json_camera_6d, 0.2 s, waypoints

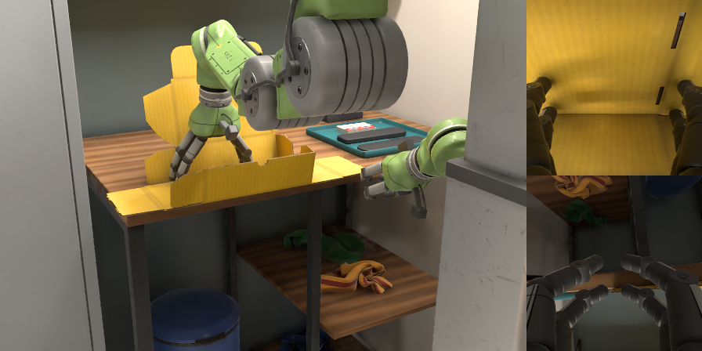R 228 21 1189, -31 26 91, -94 5 -33, 17, tips 18 -19 145, 18 15 144, -18 15 144, -18 -15 144. L -98 -4 1169, -7 88 48, -91 14 -40, 126, tips 19 75 147, 18 -74 146, -18 -75 147, -18 73 147. Base. Camera 1183, -1 -95 -32
{"right": {"position": [0.228, 0.021, 1.189], "rotation": [0.133, 0.964, -0.230, -0.941, 0.050, -0.335], "gripper": 0.017, "thumb": [0.018, -0.019, 0.145], "index": [0.018, 0.015, 0.144], "middle": [-0.018, 0.015, 0.144], "ring": [-0.018, -0.015, 0.144]}, "left": {"position": [-0.098, -0.004, 1.169], "rotation": [0.415, 0.461, -0.784, -0.907, 0.142, -0.396], "gripper": 0.126, "thumb": [0.019, 0.075, 0.147], "index": [0.018, -0.074, 0.146], "middle": [-0.018, -0.075, 0.147], "ring": [-0.018, 0.073, 0.147]}, "base": [0.000, 0.000, 0.000]}

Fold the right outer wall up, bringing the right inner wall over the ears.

{"right": {"position": [0.236, 0.037, 1.209], "rotation": [0.211, 0.969, -0.132, -0.911, 0.146, -0.385], "gripper": 0.030, "thumb": [0.018, -0.023, 0.147], "index": [0.018, 0.023, 0.147], "middle": [-0.018, 0.022, 0.147], "ring": [-0.018, -0.023, 0.147]}, "left": {"position": [-0.098, 0.005, 1.170], "rotation": [0.416, 0.457, -0.786, -0.907, 0.144, -0.397], "gripper": 0.117, "thumb": [0.019, 0.071, 0.148], "index": [0.018, -0.069, 0.149], "middle": [-0.018, -0.074, 0.147], "ring": [-0.018, 0.073, 0.147]}, "base": [-0.001, -0.001, 0.000]}
